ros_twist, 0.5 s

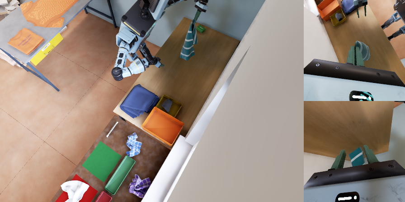R 377 -187 195, 21 56 -80, -93 36 0, 55. L 521 135 550, -4 -57 -82, -74 58 -35, 2. Base. Camera 898 -1100 1725, -23 32 -92, 85 53 -3

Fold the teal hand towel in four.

right_twist: {linear: {x: 0.000, y: 0.000, z: 0.000}, angular: {x: 0.00, y: 0.00, z: 0.00}}
right_gripper: {position: 0.055}
left_twist: {linear: {x: 0.000, y: 0.000, z: 0.000}, angular: {x: 0.00, y: 0.00, z: 0.00}}
left_gripper: {position: 0.000}
cmd_vel: {linear: {x: -0.116, y: -0.114}, angular: {z: 0.000}}
